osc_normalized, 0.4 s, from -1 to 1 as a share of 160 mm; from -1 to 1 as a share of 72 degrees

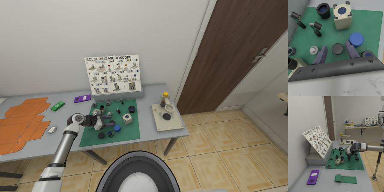R 636 181 51, 30 -64 -71, -90 -43 0, 58. Base. Camera 250 -10 678, 69 -9 -72, -13 -99 0

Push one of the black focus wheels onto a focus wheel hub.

[-0.003, -0.002, -0.103, 0.000, 0.000, 0.000, -0.06, 0.000, 0.000, 0.000]
